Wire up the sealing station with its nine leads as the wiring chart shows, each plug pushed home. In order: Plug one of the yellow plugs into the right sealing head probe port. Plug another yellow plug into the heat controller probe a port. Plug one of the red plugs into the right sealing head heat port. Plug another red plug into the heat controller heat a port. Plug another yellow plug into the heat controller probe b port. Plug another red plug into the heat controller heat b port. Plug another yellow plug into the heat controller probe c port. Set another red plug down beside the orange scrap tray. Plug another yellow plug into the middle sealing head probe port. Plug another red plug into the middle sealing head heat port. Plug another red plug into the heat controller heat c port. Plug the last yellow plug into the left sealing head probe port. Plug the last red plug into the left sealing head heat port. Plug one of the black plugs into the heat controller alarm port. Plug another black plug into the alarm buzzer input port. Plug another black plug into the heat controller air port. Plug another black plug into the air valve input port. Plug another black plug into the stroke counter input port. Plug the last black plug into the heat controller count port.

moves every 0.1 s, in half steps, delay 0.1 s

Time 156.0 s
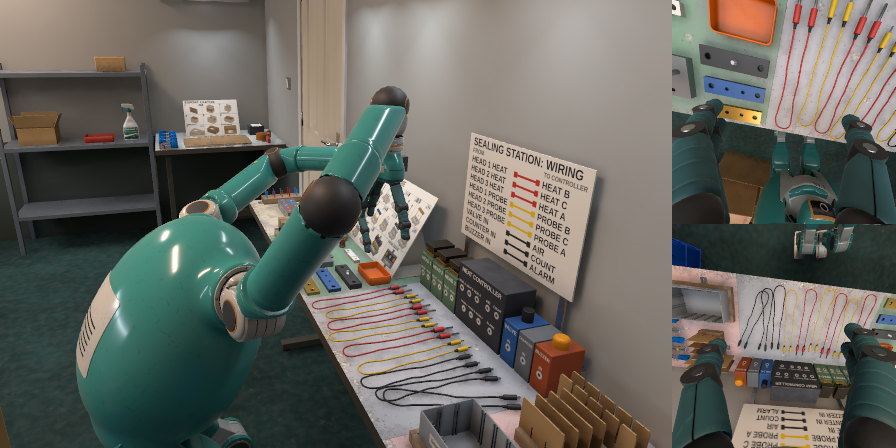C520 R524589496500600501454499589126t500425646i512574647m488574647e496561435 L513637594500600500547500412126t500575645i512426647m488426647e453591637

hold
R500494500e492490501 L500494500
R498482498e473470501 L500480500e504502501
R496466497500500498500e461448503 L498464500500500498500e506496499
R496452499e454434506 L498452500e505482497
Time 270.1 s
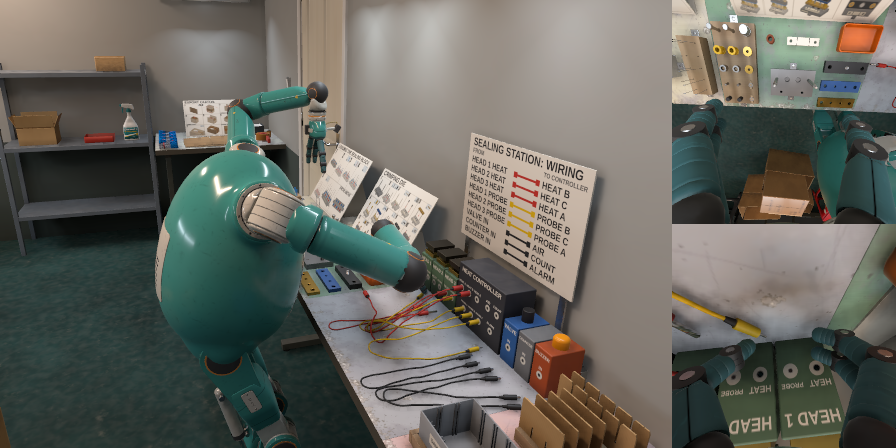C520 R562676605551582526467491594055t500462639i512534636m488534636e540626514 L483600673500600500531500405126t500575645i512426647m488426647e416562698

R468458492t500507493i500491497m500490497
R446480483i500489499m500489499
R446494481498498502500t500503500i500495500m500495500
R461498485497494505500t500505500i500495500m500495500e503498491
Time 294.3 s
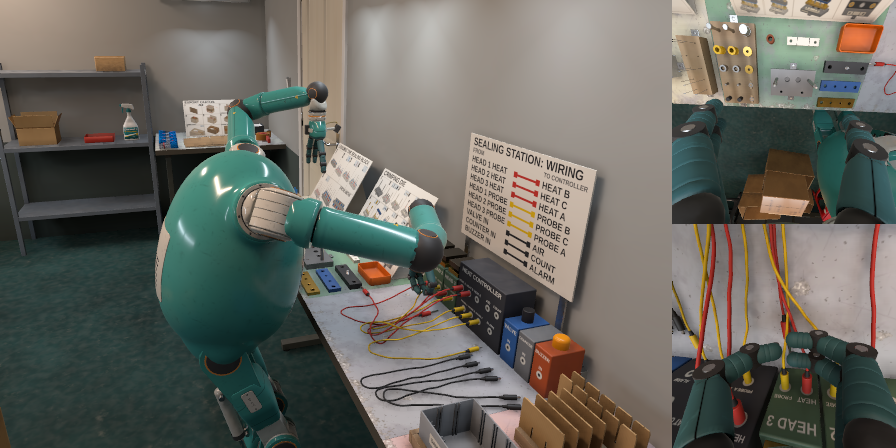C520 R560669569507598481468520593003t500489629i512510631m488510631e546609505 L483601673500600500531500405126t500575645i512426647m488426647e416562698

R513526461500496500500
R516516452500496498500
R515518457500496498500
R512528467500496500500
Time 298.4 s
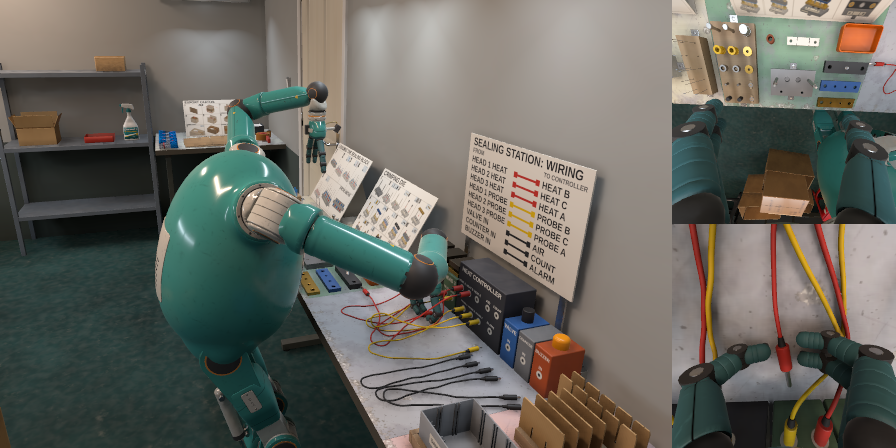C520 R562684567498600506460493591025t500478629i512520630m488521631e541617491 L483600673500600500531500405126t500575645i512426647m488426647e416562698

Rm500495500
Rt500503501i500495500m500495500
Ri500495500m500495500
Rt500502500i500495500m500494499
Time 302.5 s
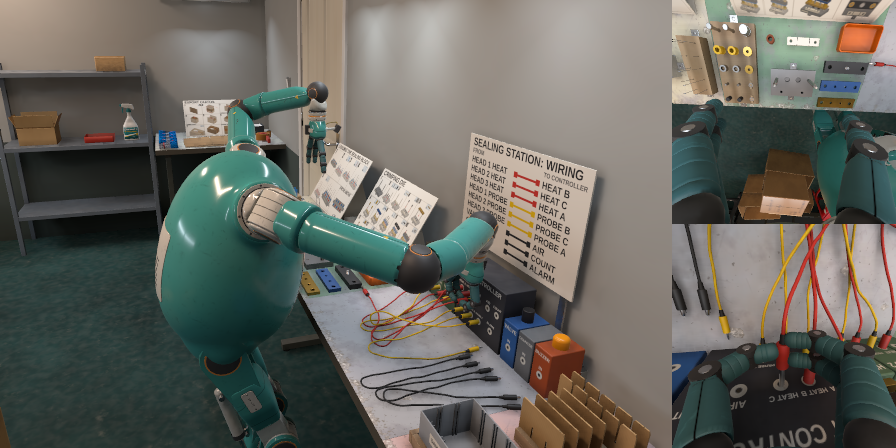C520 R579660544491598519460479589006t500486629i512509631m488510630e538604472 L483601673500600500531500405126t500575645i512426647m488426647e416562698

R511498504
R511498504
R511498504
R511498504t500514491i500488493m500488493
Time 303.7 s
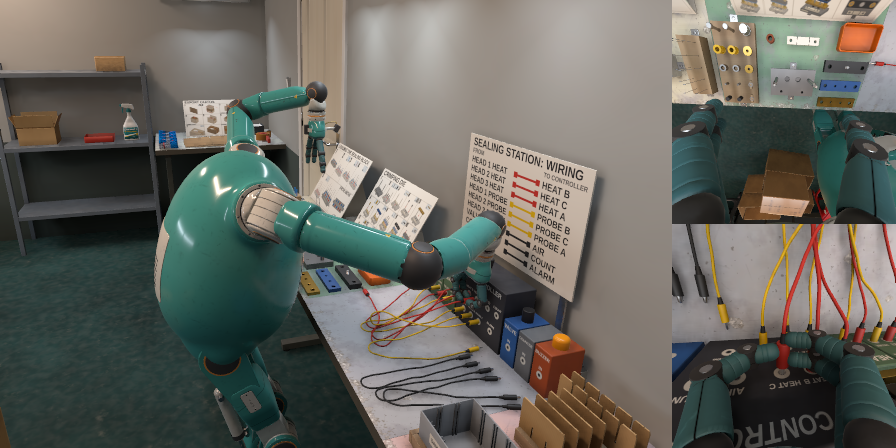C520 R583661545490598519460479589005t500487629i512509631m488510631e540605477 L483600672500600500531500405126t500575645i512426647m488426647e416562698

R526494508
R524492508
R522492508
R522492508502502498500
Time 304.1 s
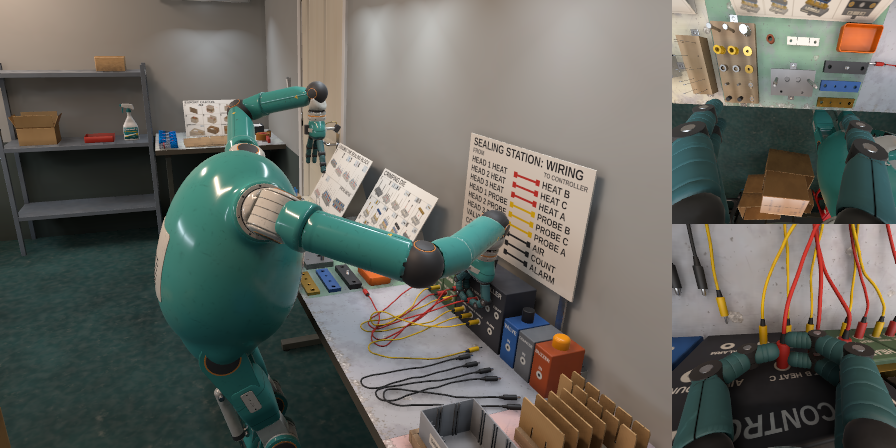C520 R586661546490598519460479589005t500487629i512509632m488510631e541605479 L483600672500600500531500405126t500575645i512426647m488426647e416562698

hold
hold
hold
R511496504
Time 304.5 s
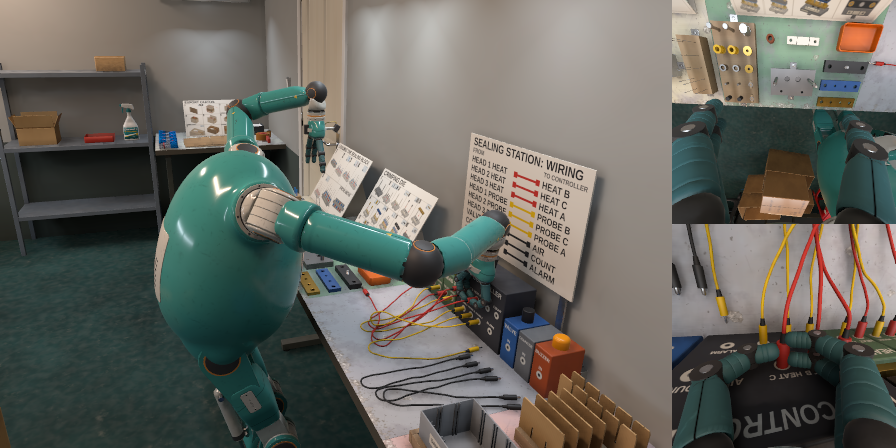C520 R586661546490598519460479589005t500487629i512509632m488510631e541605480 L483600672500600500531500405126t500575645i512426647m488426647e416562698

R502500500500500500500
R502500500t500512491i500490492m500489493
R502500500500500502500t500502498i500501497m500500498
R502500502t500494501i500509499m500508499
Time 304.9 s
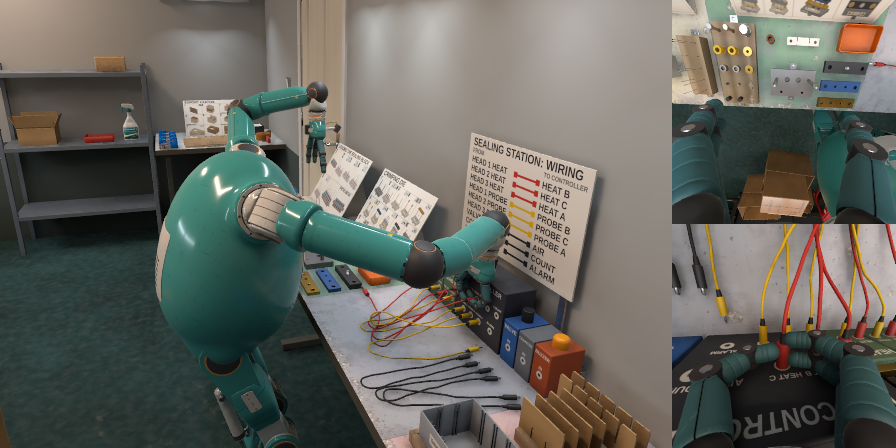C520 R586661546490598519460479589006t500487629i512509631m488510631e541605479 L483600673500600500531500405126t500575645i512426647m488426647e416562698

Rt500493501i500510500m500508500
Rt500493501i500509501m500508500
Rt500497500i500504500m500506500
Rt500500499i500501500
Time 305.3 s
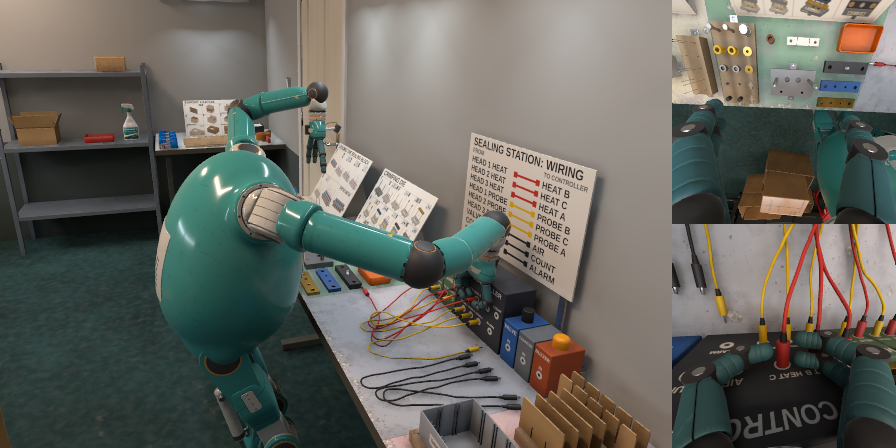C520 R586661546490598519460478589022t500480630i512519631m488518630e541605479 L483601673500600500531500405126t500575645i512426647m488426647e416562698

R500498500
R498492498i500499500
R495484497m500500501
R493474485498498498500m500498500
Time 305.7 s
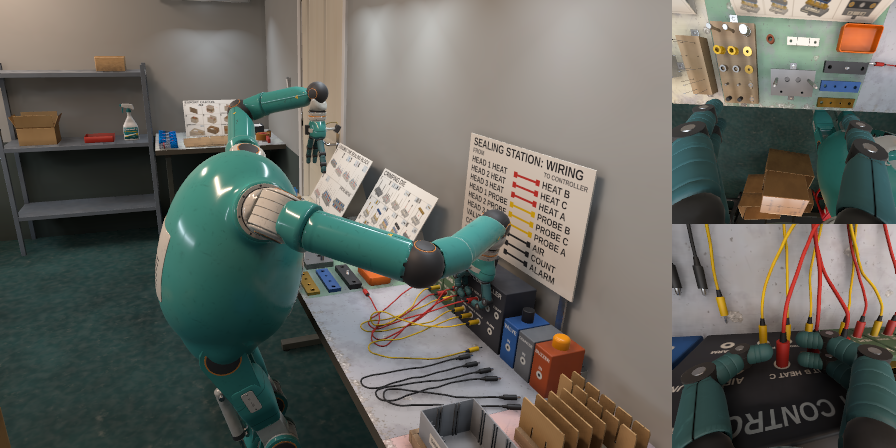C520 R586660546490598519460478589023t500480629i512519631m488521630e540605479 L483601673500600500531500405126t500575645i512426647m488426647e416562698

R492468467498496498500
R494476442495494497500m500498500
R495490426495494495500
R497498427495494495500e473478452
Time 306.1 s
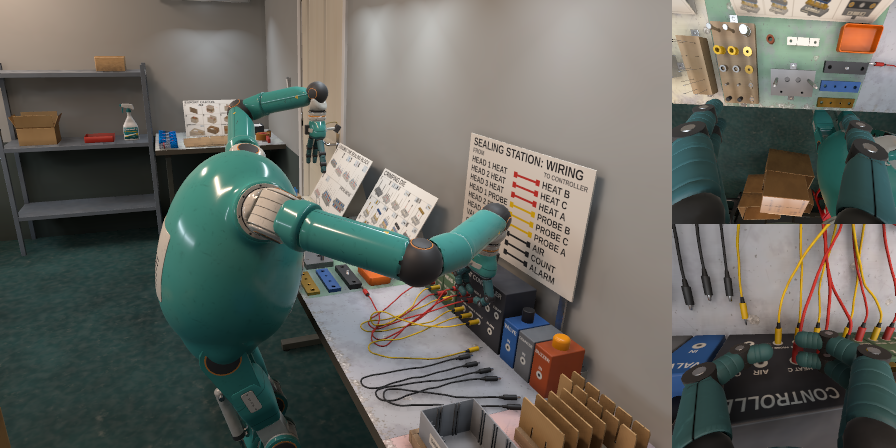C520 R585655537491598516457482588021t500480629i512518631m488519630e538601473 L483600673500600500531500405126t500575645i512426647m488426647e416562698

R497498438495494497500
R496498458
R497502474498498498500
R500498490
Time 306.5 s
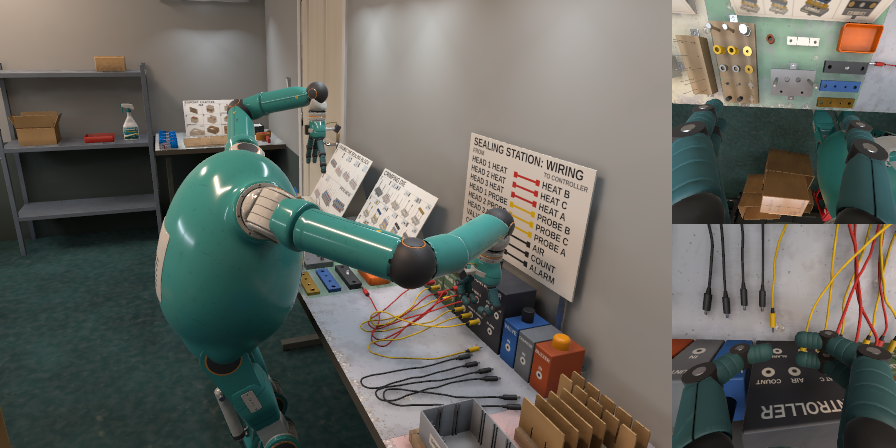C520 R584655525493599514454485587021t500480629i512518631m488519631e533598465 L483601673500600500531500405126t500575645i512426647m488426647e416562698

R501498496
hold
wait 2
R500508502498498500500i500501500
R500520502498496498500
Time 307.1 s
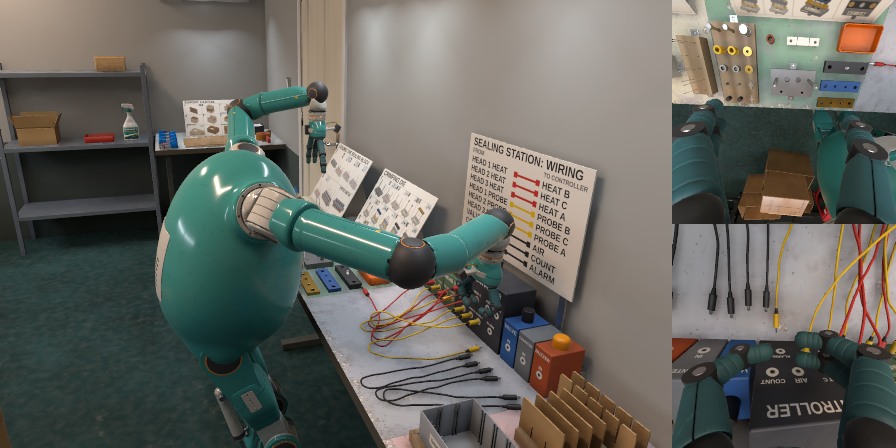C520 R584654524494599513453485587021t500480629i512518631m488519631e533597464 L483601673500600500531500405126t500575645i512426647m488426647e416562698

R502536500495494497500
R502550500493494495500
R500560500491492496500
R500564500491490496500
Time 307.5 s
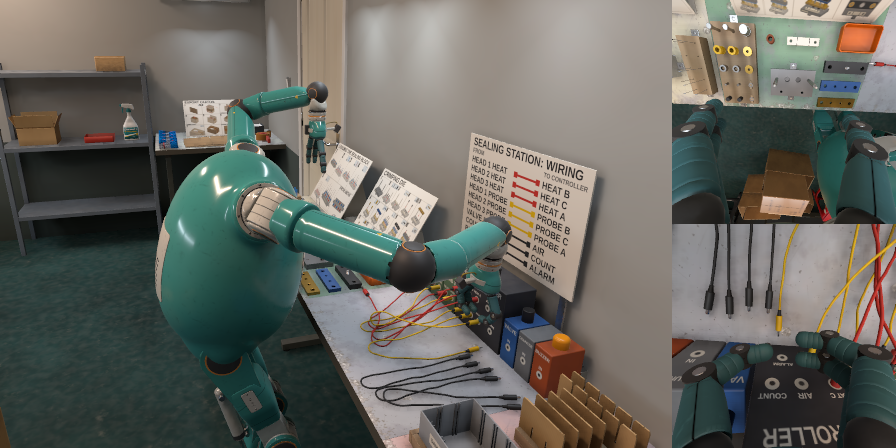C520 R585661524496599510450489586022t500480629i512519631m488519631e533600465 L483600673500600500531500405126t500575645i512426647m488426647e416562698

R500566500491492494500
R500566500491492494500
R500562500491492496500
R500556500
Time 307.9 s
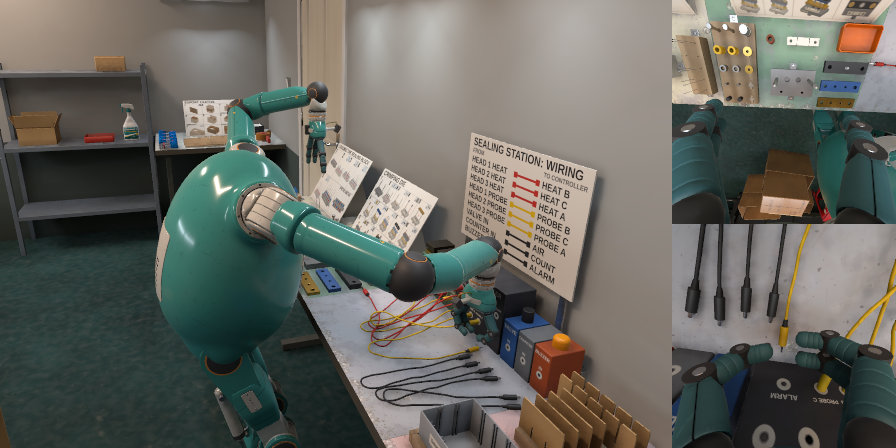C520 R585675524499600503444497583022t500480629i512519631m488519631e534607467 L483600673500600500531500405126t500575645i512426647m488426647e416562698

R500540500498498498500
R500526498
R500514498
hold
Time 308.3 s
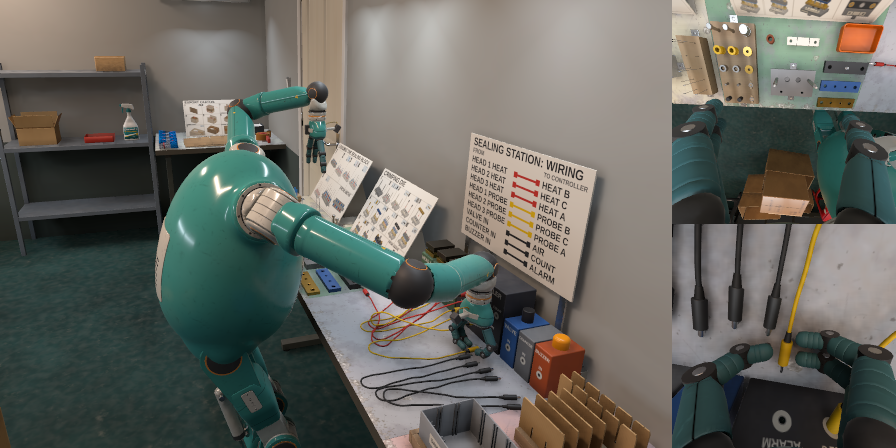C520 R585684524500600500442500581022t500480629i512519631m488519631e534611469 L483600673500600500531500405126t500575645i512426647m488426647e416562698

hold
Rt500504500i500496500m500496500
Ri500495500
Rt500504500m500495500
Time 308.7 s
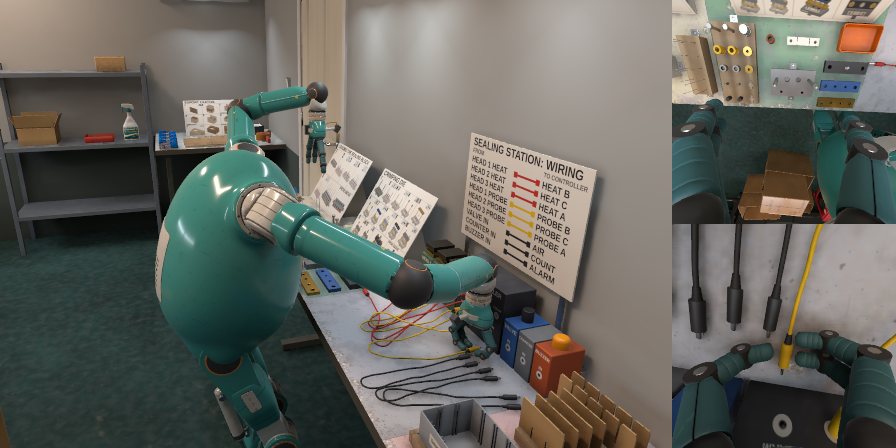C520 R585685524500600501442500581018t500482629i512518630m488517630e534611469 L483601673500600500531500405126t500575645i512426647m488426647e416562698

Rt500503500i500495500m500496500
Ri500496500m500496500
Rt500503500i500496500m500496500
Rt500503500i500496500m500496500
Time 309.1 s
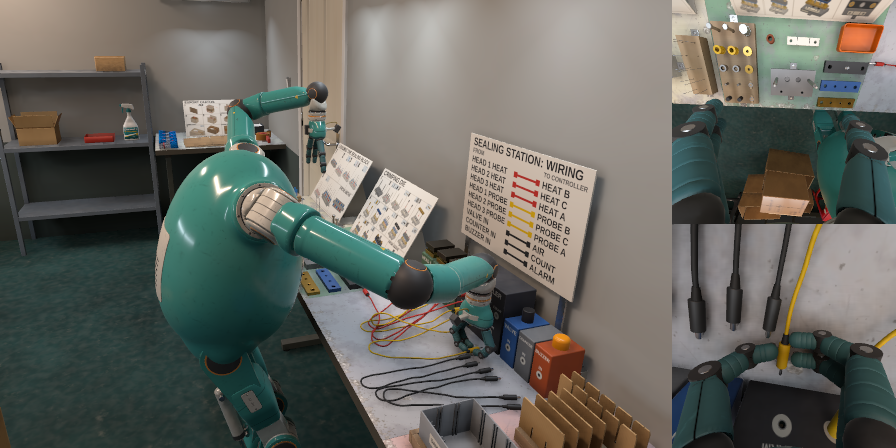C520 R584685524500600501442500581010t500486629i512512630m488514630e534611469 L483601673500600500531500405126t500575645i512426647m488426647e416562698

Rt500499500i500500501m500496500
Rt500499500m500500501
Rt500506497i500495498m500495498
Rt500513492i500490494m500491494
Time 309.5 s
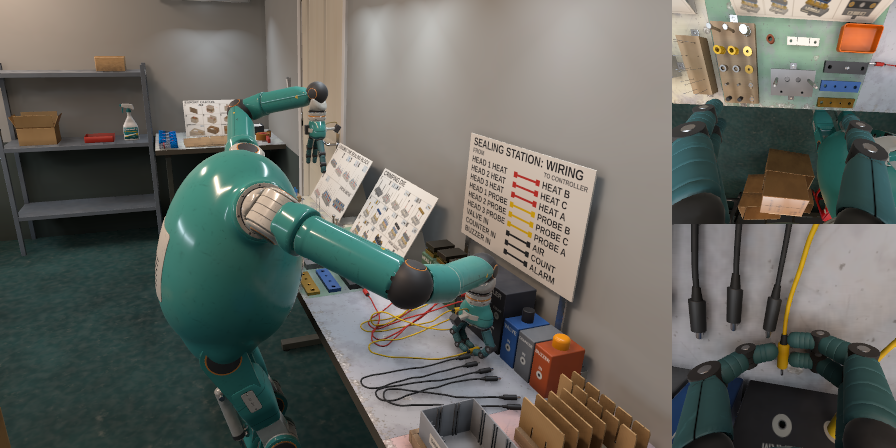C520 R585685524500600501442500581009t500486629i512511630m488511630e534611469 L483601673500600500531500405126t500575645i512426647m488426647e416562698

Rt500517489i500485492m500486492
R500500500
R500492500
R500482500
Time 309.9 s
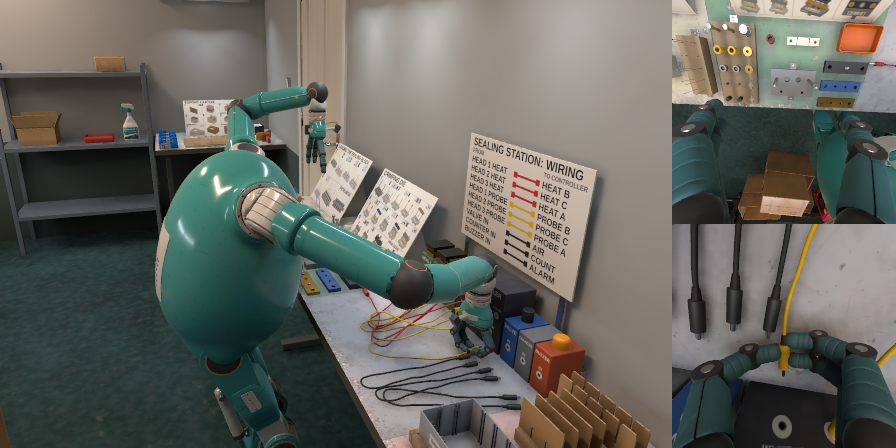C520 R584685524500600500442500581004t500489628i512509630m488510629e534611469 L483600673500600500531500405126t500575645i512426647m488426647e416562698

R500464500t500516490
R500448500m500486492
R500432500498502498500
R498420502498506498500e504456491
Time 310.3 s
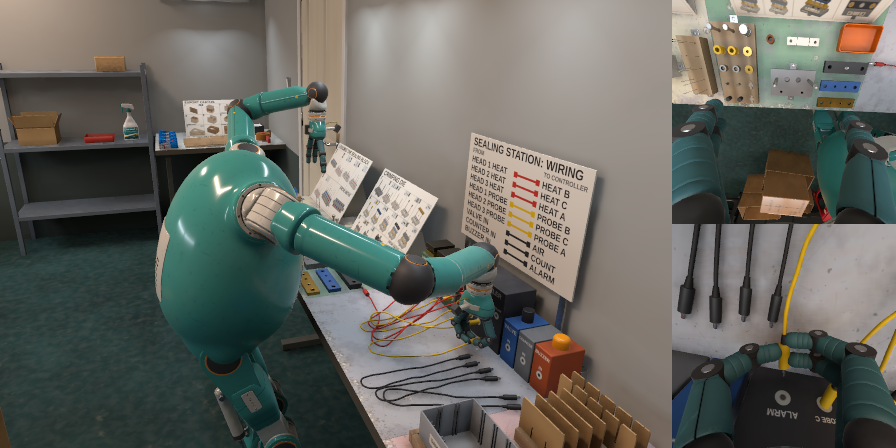C520 R584676524501600500442500582003t500489628i512509630m488510630e534608468 L483600673500600500531500405126t500575645i512426647m488426647e416562698

R496412503498506498500
R496412509498506498500
R488434533498506498500
R480458558498506498500
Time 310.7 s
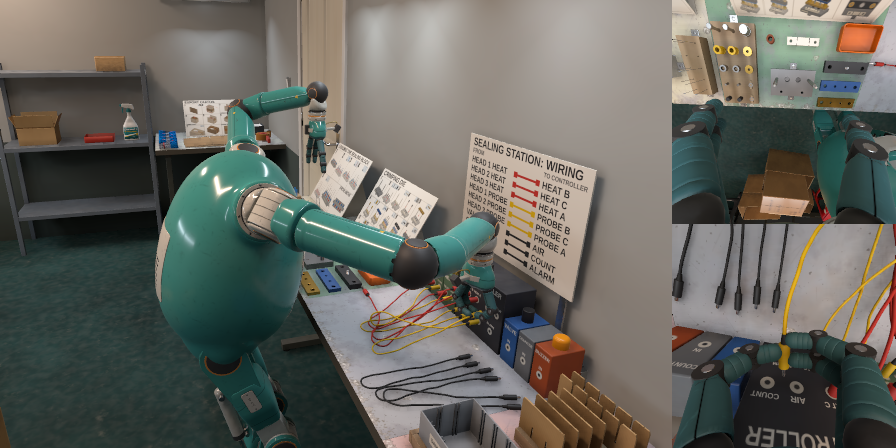C520 R584658525503600498446503584003t500489628i512509630m488510630e535599466 L483600673500600500531500405126t500575645i512426647m488426647e416562698

R474482580496506499500
R471494587495506497500
R469500587497506496500
R471500587498506498500
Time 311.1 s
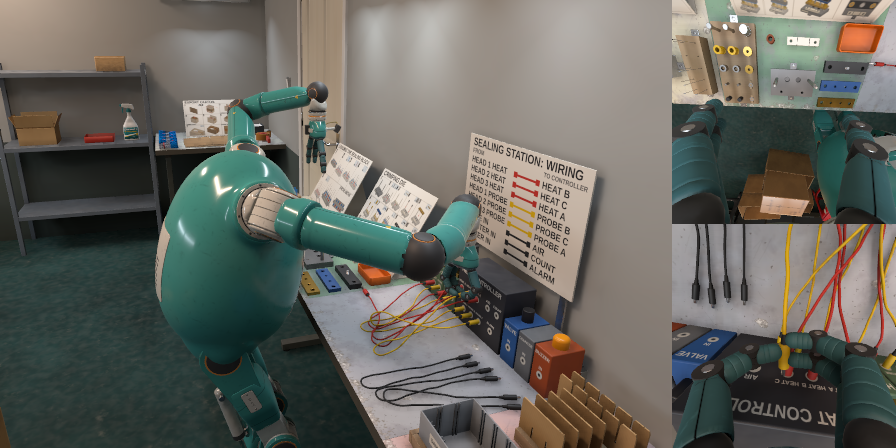C520 R578654542505600496450506586003t500489628i512509630m488510630e540599475 L483601673500600500531500405126t500575645i512426647m488426647e416562698

R471502589498506498500
R471502587498506498500
R471500587498506498500i500486492e519502574
R471500587497506496500
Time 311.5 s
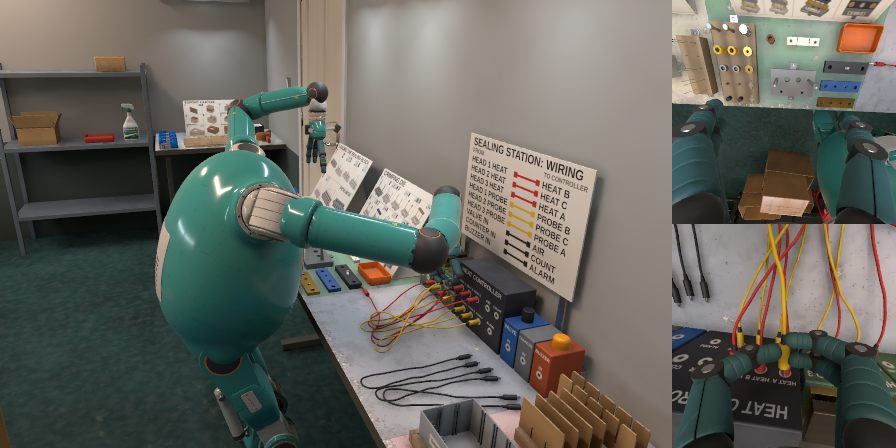C520 R571654560506600494454508588003t500489628i512509630m488511630e545602490 L483600673500600500531500405126t500575645i512426647m488426647e416562698

R471500589497506496500
R471500587498506498500
R471500587498506498500
R469500589497506496500
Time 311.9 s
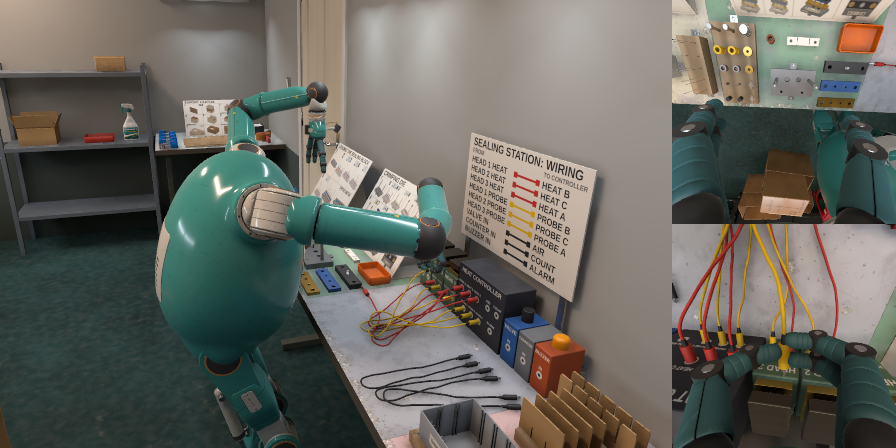C520 R564654579507599491458511590003t500489628i512509630m488511630e547602507 L483600673500600500531500405126t500575645i512426647m488426647e416562698

R469500589497506496500e496476588
R471502585498506498500e491472587
R477518575498506498500
R480544560498506498500
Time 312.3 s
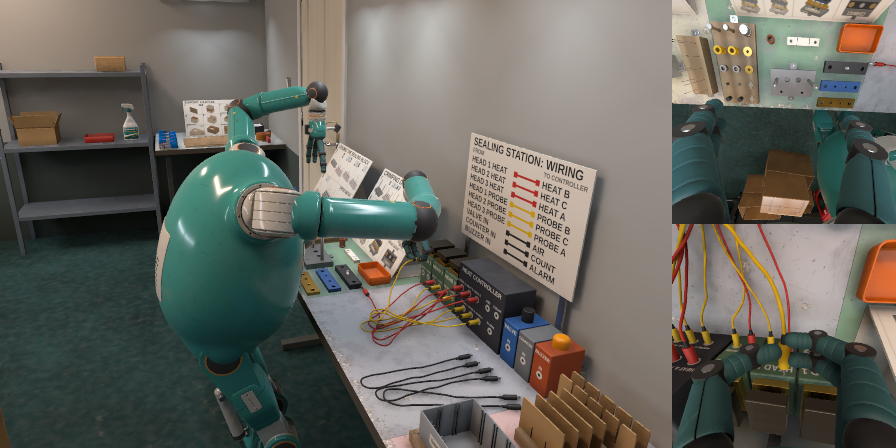C520 R558654597508599488463514592003t500489628i512509630m488511630e546599526 L483600673500600500531500405126t500575645i512426647m488426647e416562698

R490566536497506496500
R501578514497504496500
R509572503498504498500
R513554502
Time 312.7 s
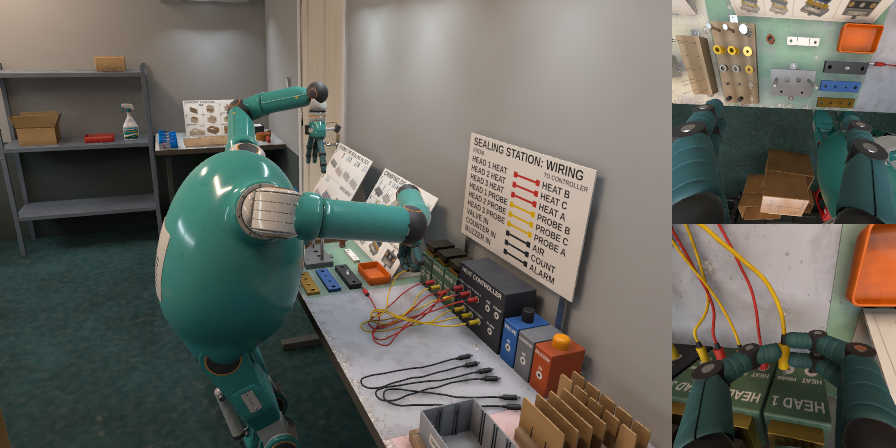C520 R556669604509598485466517593003t500489628i512509630m488511630e542605537 L483601673500600500531500405126t500575645i512426647m488426647e416562698

R515528503
R515510505
R511500504
R504498501
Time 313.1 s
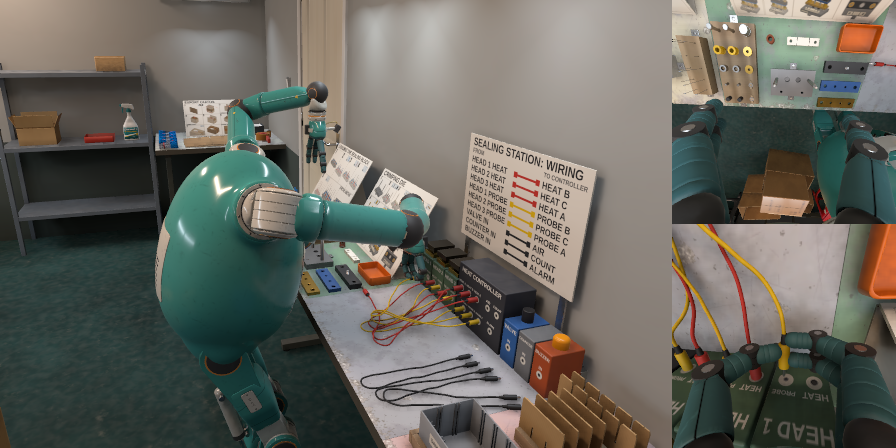C520 R559674605509598485467517593003t500489628i512509630m488511630e541609539 L483600673500600500531500405126t500575645i512426647m488426647e416562698

hold
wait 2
R500502500
R502502502498498502500
R504504501499494504500
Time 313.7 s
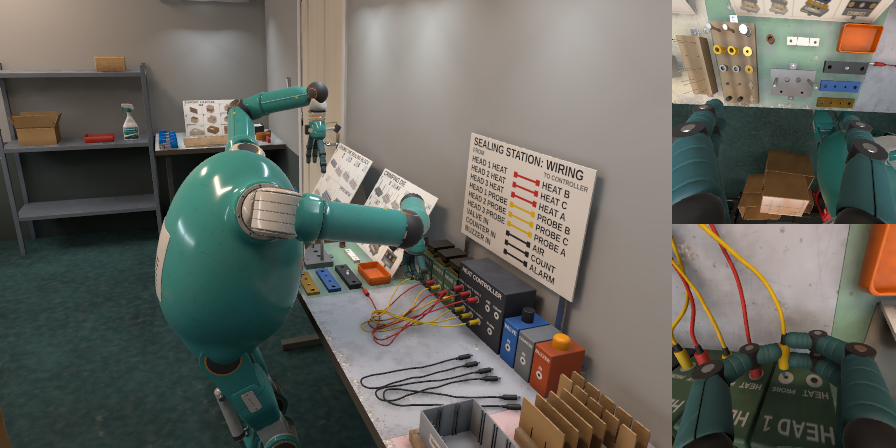C520 R560674605510598485467517593003t500489628i512509630m488511630e541609539 L483600673500600500531500405126t500575645i512426647m488426647e416562698

R504504501499494504500
R504504501499496504500
R507500503
R511498504
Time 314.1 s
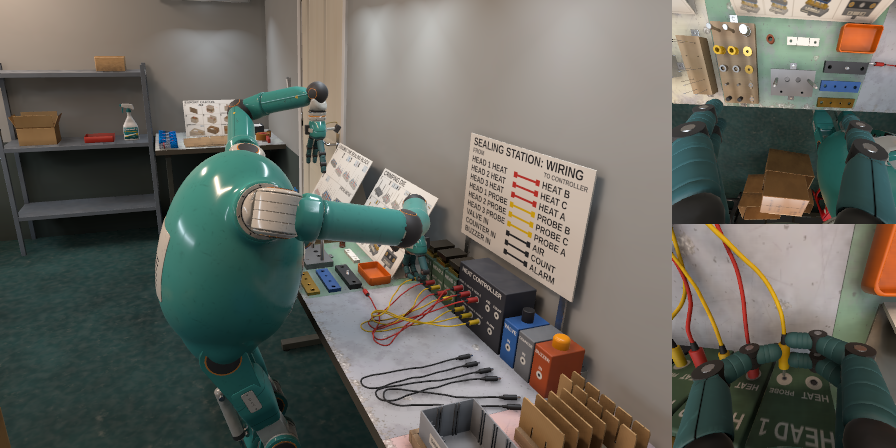C520 R560675605507598484463517591003t500489628i512509630m488511630e540609540 L483600673500600500531500405126t500575645i512426647m488426647e416562698

R511498504
R511500504
R513498504
R515498503
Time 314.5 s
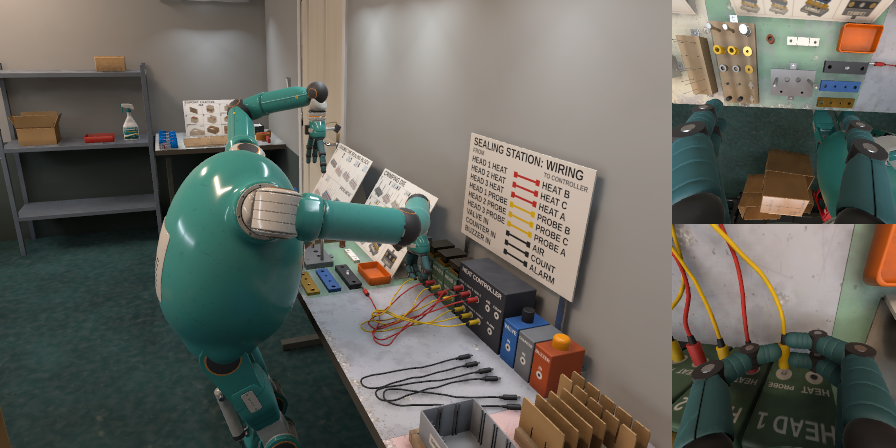C520 R562675606507598484463517591003t500489628i512509630m488510630e539608542 L483600673500600500531500405126t500575645i512426647m488426647e416562698

R515498503
R515496503
R519496505502500498500
R521496506
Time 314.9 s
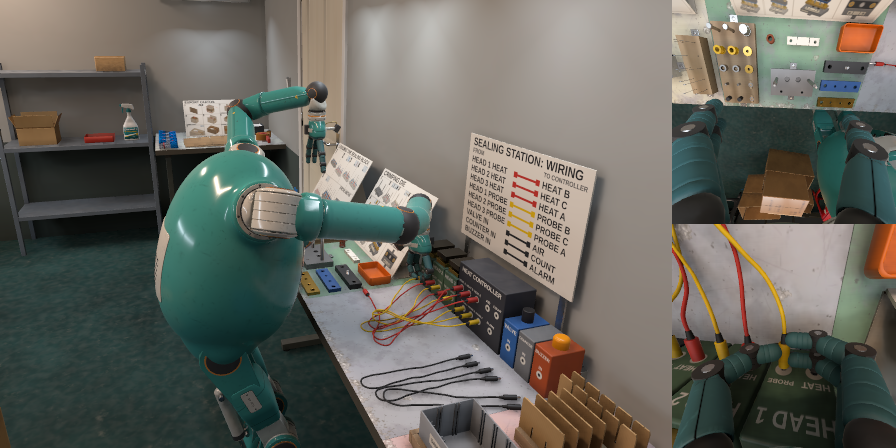C520 R564675606506598484463517591003t500489628i512509630m488510630e539608543 L483600672500600500531500405126t500575645i512426647m488426647e416562698

R523494506
R519496505
hold
hold
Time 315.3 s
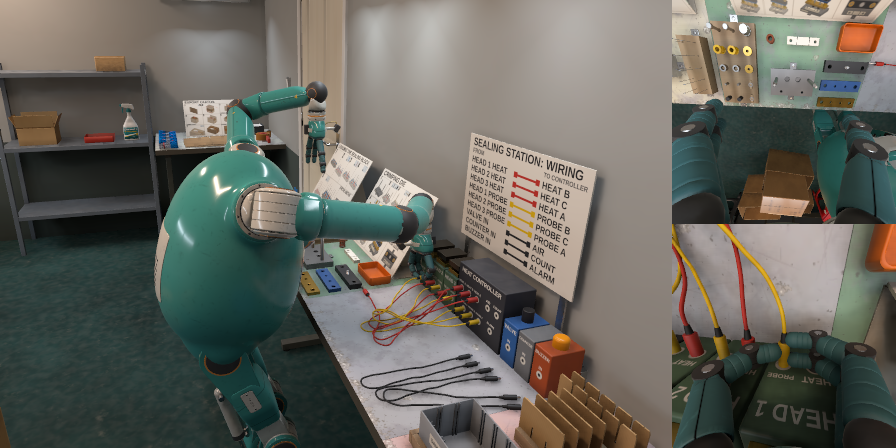C520 R565674607506599484462517591004t500489629i512509631m488510630e538608545 L483600672500600500531500405126t500575645i512426647m488426647e416562698

Rt500517488i500485490m500485491
hold
R513496504
R506500501
R502500500500500500500t500515490i500487492m500487493
